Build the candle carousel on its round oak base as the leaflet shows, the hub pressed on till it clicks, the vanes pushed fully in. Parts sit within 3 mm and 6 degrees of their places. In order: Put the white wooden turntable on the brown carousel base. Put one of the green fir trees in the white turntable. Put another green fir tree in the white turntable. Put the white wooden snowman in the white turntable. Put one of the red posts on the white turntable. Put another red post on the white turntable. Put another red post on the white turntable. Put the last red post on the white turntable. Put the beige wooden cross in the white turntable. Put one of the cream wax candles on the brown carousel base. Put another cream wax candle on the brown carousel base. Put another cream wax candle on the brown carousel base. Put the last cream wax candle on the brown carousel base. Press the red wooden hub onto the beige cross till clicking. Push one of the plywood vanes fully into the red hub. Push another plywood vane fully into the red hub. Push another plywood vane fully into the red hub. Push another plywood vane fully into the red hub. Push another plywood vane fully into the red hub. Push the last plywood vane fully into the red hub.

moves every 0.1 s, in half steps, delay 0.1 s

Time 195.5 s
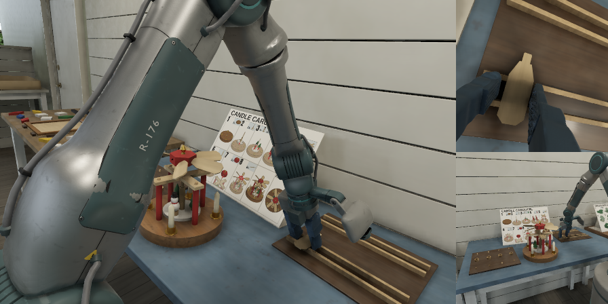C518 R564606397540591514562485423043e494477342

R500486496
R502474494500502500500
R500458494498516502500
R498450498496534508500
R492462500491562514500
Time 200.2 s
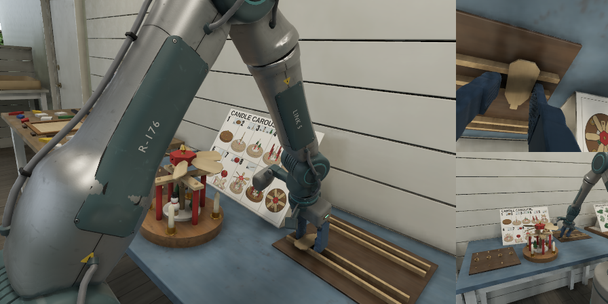C518 R558605405523591535436487576044e496477339

R498498498
R498492500
R498466500500500500492
R498432500
R498394498
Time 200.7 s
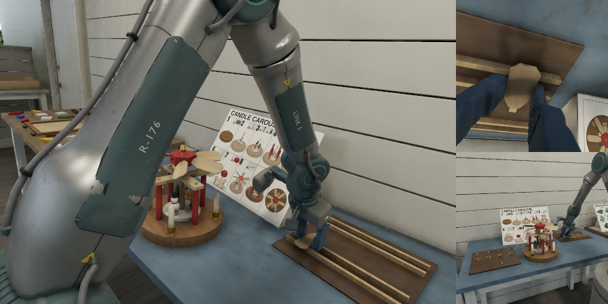C518 R558604405523591535436487575035e495476338

R498372500
R498362500
R492364500
R468374501496502498500
R438390504494502496500
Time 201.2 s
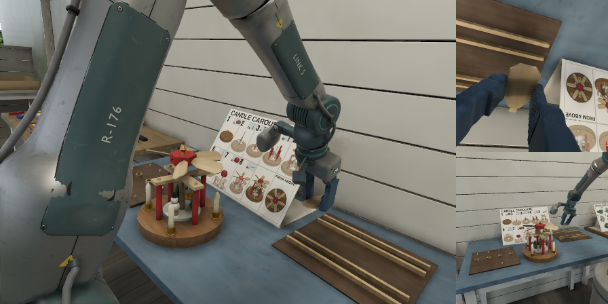C518 R557574405523591535436487576035e482468326

R402424506488504492500
R380454507486504489500
R366474509484506489500
R364478509484504491500
R364480509484504491500
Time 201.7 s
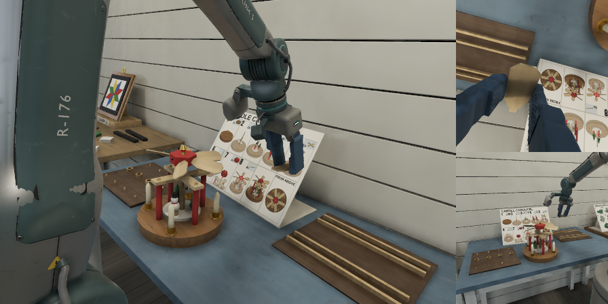C518 R534557406532591525438499579035e466463316

R364482509484504491500
R364482507484506491500
R364480507484506491500
R364480507484504491500
R364480509484504491500
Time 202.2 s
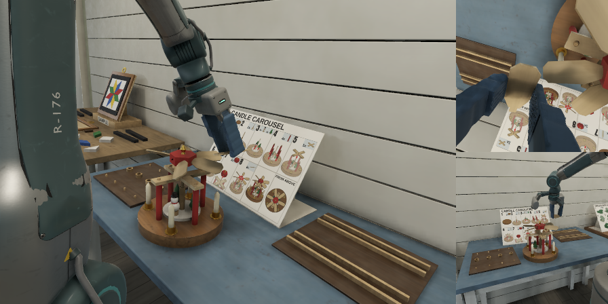C518 R501552408542590511443516581035e460463313

R364482509482504491500
R364484507482506491500
R366494507482506491500
R374510505484506491500
R406550504488504496500
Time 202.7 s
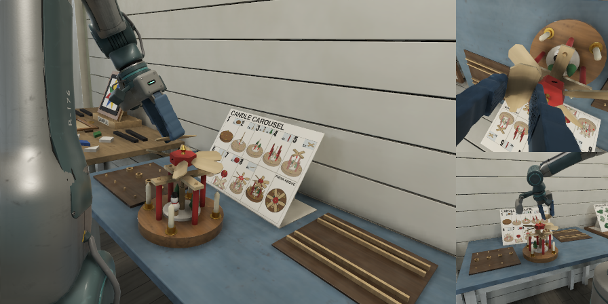C518 R468547411551586497449532580035e454464324

R444586500492502498500
R480590497
R494566496
R500532496
hold
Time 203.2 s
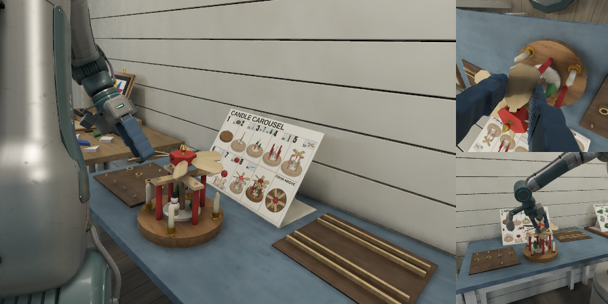C518 R455563412554584491452539579035e447469337

hold
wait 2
R500498498
R502498498
hold
hold
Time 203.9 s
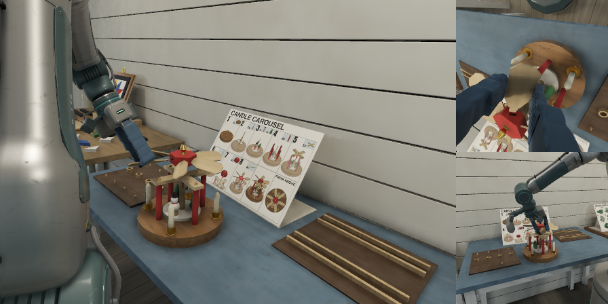C518 R455565412553584491452539579035e447469337

hold
R510496502500496504500
R518496507500492506500
R522496509502494506500
R520496509
R520496509
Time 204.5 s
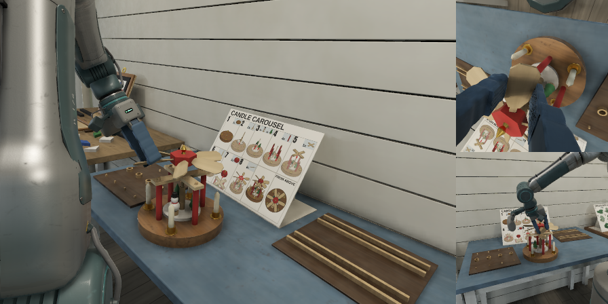C518 R458565414550586493448537577035e448468336

R518498509
R514498505
R506498500
R502500498
hold
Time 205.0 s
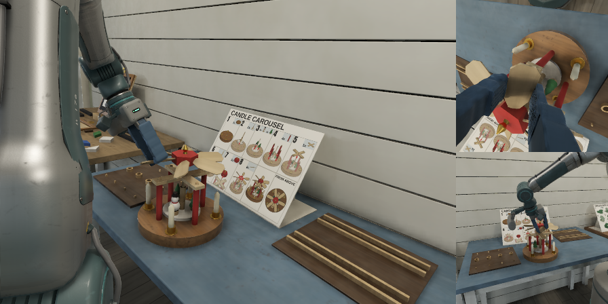C518 R461565415550586493448537577035e449468337

R502500498
hold
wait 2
R500500498
hold
R500502498
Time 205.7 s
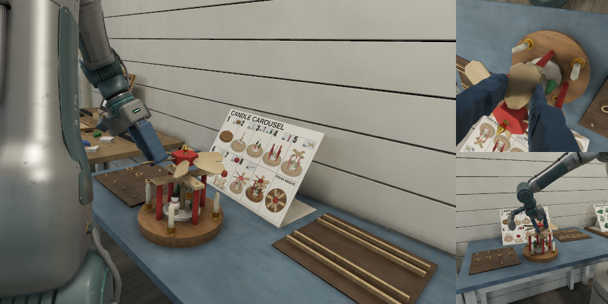C518 R461565416551586493448537577035e449468337

hold
R502502496
hold
R502502498
hold
hold
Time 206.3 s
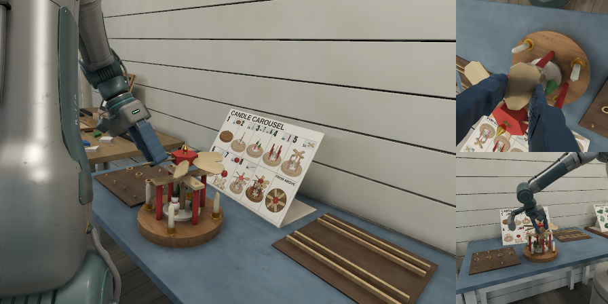C518 R461565415551586493448537577035e449469338

R502500498500498502500
hold
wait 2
R500500496
R498500496
R496500496
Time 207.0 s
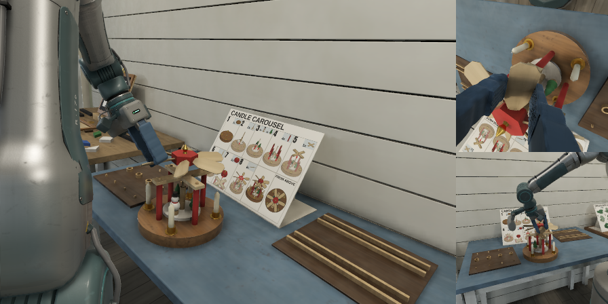C518 R461565415551586493448537577035e449469338

R496500496500500502514
hold
hold
hold
R500494498
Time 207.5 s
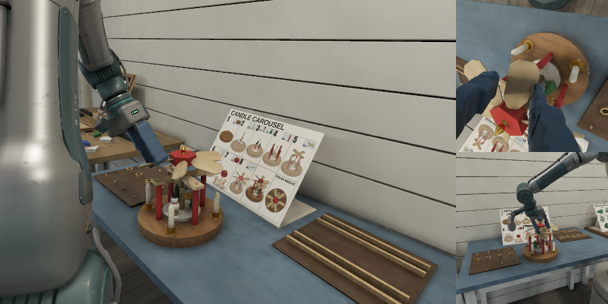C518 R460566415550586493448537577049e449469337

R490482502
R478466505
R470444503502500508500
R470428501503500518500
R476414497505500526500
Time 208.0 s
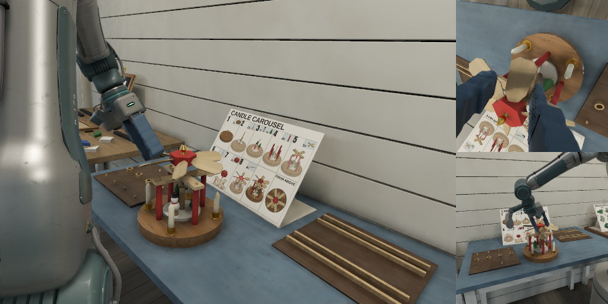C518 R456558416547588493446535577049e449467334

R478412495503500530500
R480418495503500530500
R484428497503500528500
R488446496501500520500
R492464496501500514500
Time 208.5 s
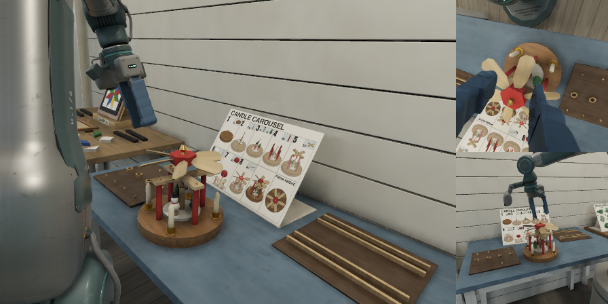C518 R451540416527596496440520578049e453465327

R496482496
hold
hold
hold
hold
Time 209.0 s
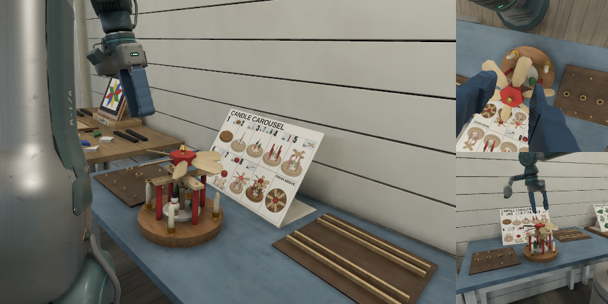C518 R450536416521598497439515578049e454465325

hold
hold
hold
hold
hold
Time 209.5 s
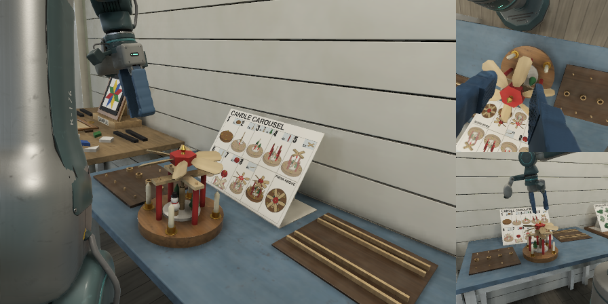C518 R450536416521598497439515578049e454465325

done
